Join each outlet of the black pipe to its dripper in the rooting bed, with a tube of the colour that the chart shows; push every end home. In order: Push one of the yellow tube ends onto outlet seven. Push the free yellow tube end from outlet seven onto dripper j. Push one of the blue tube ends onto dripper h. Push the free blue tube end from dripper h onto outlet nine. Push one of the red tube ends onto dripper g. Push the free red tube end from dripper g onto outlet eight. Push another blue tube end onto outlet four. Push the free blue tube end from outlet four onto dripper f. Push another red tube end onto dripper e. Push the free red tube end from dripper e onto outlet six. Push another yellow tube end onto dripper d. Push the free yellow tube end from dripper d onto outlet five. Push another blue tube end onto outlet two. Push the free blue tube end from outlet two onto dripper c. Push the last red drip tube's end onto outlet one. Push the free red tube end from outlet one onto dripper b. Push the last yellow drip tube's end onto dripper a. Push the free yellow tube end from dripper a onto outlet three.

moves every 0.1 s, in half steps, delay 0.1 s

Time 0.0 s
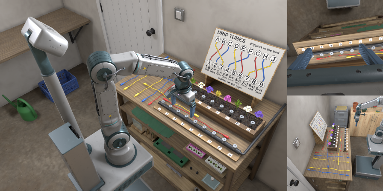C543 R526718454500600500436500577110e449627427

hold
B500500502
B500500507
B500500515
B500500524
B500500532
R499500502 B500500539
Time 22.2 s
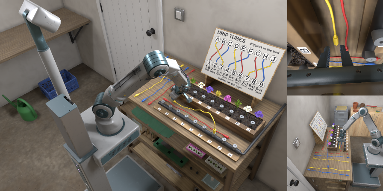C543 R523780539480587544423514438024e500661471

R500534503
R500522503
R500510500
hold
R500502500500500500476
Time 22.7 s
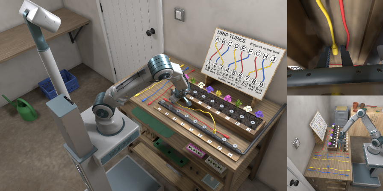C543 R523786540480587544424514437024e503665471

hold
hold
R500500500
hold
hold
R505484496
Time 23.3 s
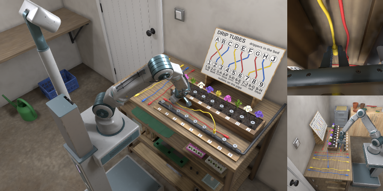C543 R523786540480587544424514437012e503665471

R512466491500500497500
R526436482497498488500
R536410475494496478500
R548392466491494466500
R552386459488494456500
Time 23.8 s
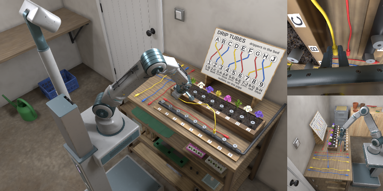C543 R529772536488590541427520435012e495656470

R562390454487496450500
R571398448487498450500
R584414437486500455500
R593432432484500458500
R602454426482502460500
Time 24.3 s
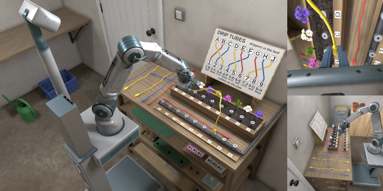C543 R547746522525592531441540430012e473638471

R607472422481502461500
R609488419477502463500
R611498418474502468500
R609502419470502470500
R609502419465502469500
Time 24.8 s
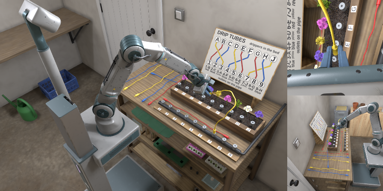C543 R577741500555583511454541421012e476640476

R609502419463502470500
R609502419460500470500
R611502418454498471500
R609504419453494470500
R607508425451492469500
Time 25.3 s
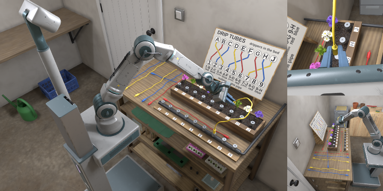C543 R602742481572568488463524410012e486649491

R601514428453490470500e567626611
R579526447461490476500e559624586
R555540463473494483500e548612560
R529540481486496489500e529582541
R510534493e517552525
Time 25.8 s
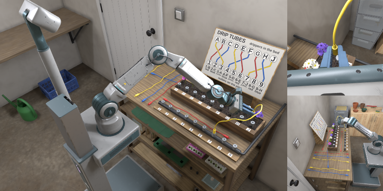C543 R622748467585547475472501404012e502676513

R501518498
hold
R500502500
hold
hold
hold
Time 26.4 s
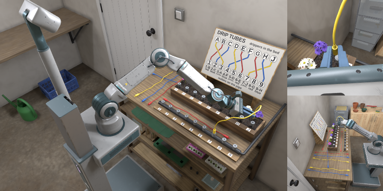C543 R623751467586545475472500404012e504683516

R501508496
R502516491
R503524490
R500524493500500497500
R500520497
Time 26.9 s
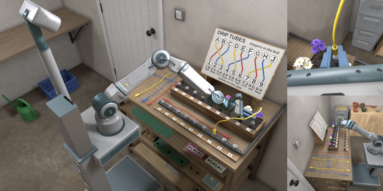C543 R623755465586545475472500404012e505685516

R500516500
R500508500
hold
hold
hold
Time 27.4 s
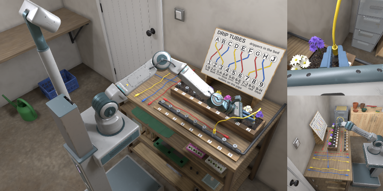C543 R623757465586544475472500404012e506689518

R500504500500500503500
R500512500
R500520500502500504500
R502526501
R503530500501500506500
hold
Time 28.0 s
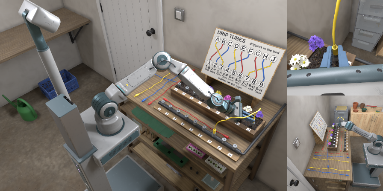C543 R623758465586544475472501404012e506690517

R502520501
hold
hold
R502508501
R500498500
R500496500
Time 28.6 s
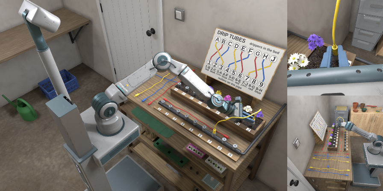C543 R623759465586545475472500404012e506689516

hold
hold
R500496500500500500518
hold
hold
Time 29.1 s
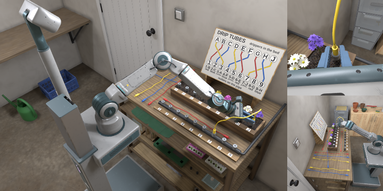C543 R623758465585546475472500404030e506688515

hold
R493498502
R481488506
R455474514500500507500
R425460521500500517500
R403452523499500529500
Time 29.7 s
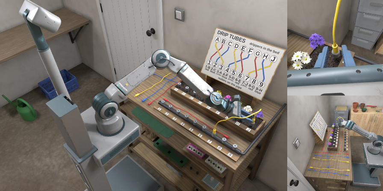C543 R619756466584548475472499404030e503684517

R397454526498500540500
R396456523497500548500
R395450524497500548500
R391444526496498549500
R382446535496498549500
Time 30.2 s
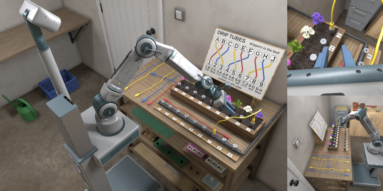C543 R594745472565572474474489404030e486651498

R375452537496498552500
R370466541498500550500
R371482544499498549500
R370500548500498547500
R370514551500496544500
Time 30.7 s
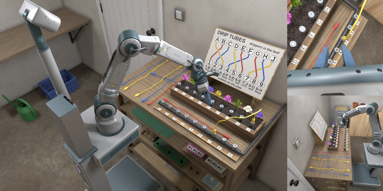C543 R560734483528592472484476404030e468636484

R374530553499494542500
R378540554500490540500
R380548555501488538500
R380548555502486534500
R380548555503482532500
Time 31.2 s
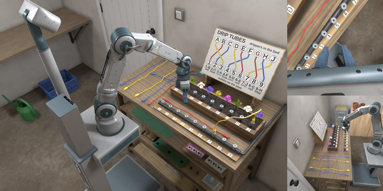C543 R532742494501596473499473404030e464635485

R380548555505478531500
R382550555506476529500
R383550558505474526500
R386550563507472525500
R394550573508468526500
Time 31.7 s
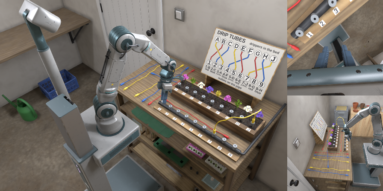C543 R502754508482595474524478405030e463635489

R409552587508466526500
R425552599508464526500e547538564
R444552610507464525500
R460550612505466524500
R471544600506474519500
